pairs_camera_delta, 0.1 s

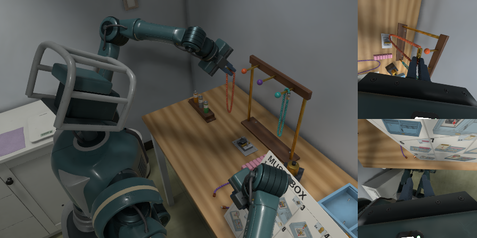R 165 226 762, -12 46 88, 51 79 -34, 24. L 184 -171 972, 66 34 67, 61 -76 -22, 6. Base. Camera 1690, -11 -75 -65

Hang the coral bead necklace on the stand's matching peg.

L: position x=+0 y=+0 z=+0 grip=-6 | base forward=+0 left=+0 turn_left=+0.0
